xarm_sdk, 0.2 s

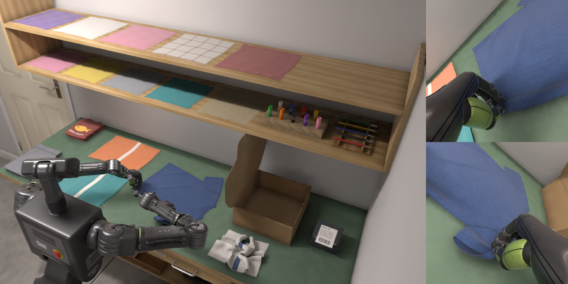R 426 -171 49, -4 -1 -100, 98 -21 -4, 0, tips 14 52 119, 18 58 126, 3 57 124, -12 52 122, -28 54 109. L 560 105 29, -2 -1 -100, -98 22 2, 0, tips 18 -44 122, 23 -58 126, 4 -56 125, -13 -52 121, -28 -54 110. Base. Camera -563 -939 1384, 73 37 -58, 46 -89 0
right.set_servo_cartesian([426.5, -170.9, 49.2, -177.8, 0.8, 78.0])
right.set_gripper_position(0)
right.move_thumb(13.9, 51.8, 118.7)
right.move_index(17.6, 58.1, 125.6)
right.move_middle(3.2, 56.6, 124.3)
right.move_ring(-12.4, 52.2, 121.8)
right.move_little(-28.0, 54.3, 109.4)
left.set_servo_cartesian([560.0, 104.6, 28.7, 178.8, -1.1, -102.5])
left.set_gripper_position(0)
left.move_thumb(17.8, -44.0, 121.9)
left.move_index(23.1, -58.2, 125.9)
left.move_middle(3.9, -56.2, 124.6)
left.move_ring(-12.8, -51.7, 121.3)
left.move_little(-28.0, -53.7, 109.7)
base.move(0.0, 0.0, 0.0)

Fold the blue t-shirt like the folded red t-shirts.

right.set_servo_cartesian([440.0, -173.6, 67.1, -176.8, 0.4, 78.0])
right.move_thumb(19.0, 70.8, 107.6)
right.move_index(19.8, 37.0, 116.5)
right.move_middle(4.4, 47.7, 120.3)
right.move_ring(-12.4, 52.5, 121.8)
right.move_little(-27.9, 54.2, 109.5)
left.set_servo_cartesian([564.9, 103.9, 37.5, 177.2, -1.0, -102.4])
left.move_thumb(19.2, -71.2, 106.7)
left.move_index(19.4, -37.0, 116.6)
left.move_middle(5.0, -46.7, 120.7)
left.move_ring(-12.8, -51.4, 121.3)
left.move_little(-27.9, -53.4, 109.6)
base.move(0.0, -0.1, 0.0)
